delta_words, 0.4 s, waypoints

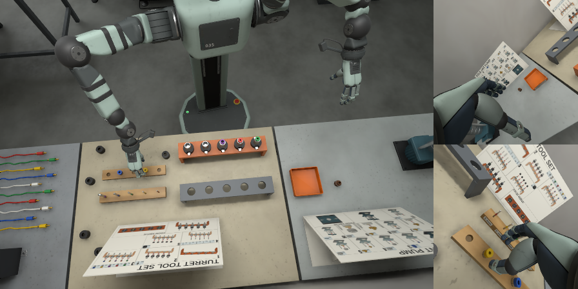R -314 1006 262, 0 100 1, 7 1 -100, 44, tips 12 11 105, 20 67 106, 5 68 106, -8 34 55. L 411 732 461, 0 100 0, -23 0 97, 81, tips 13 10 103, 18 -89 104, 3 -89 105, -11 -90 102. Base. Camera 1087, 0 94 34, 100 0 0

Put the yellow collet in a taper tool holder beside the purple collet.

R left 3 down 16 near 1 tipaway 0 open 1t500500501i500500500m500500500r500500500 L right 1 tipaway 0 B500500500
